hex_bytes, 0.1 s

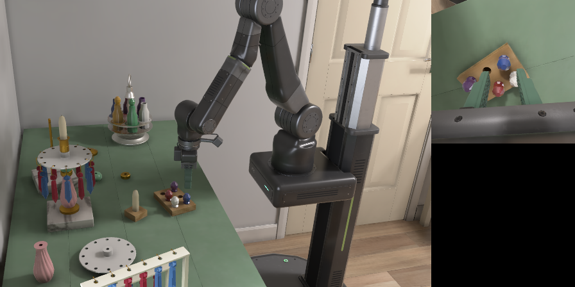R -44 767 1339, 0 100 0, 6 0 -100, 37. Base. Camera 867, 2 43 90, 100 -6 0

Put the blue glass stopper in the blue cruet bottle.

7FE802843800800800A95800800800
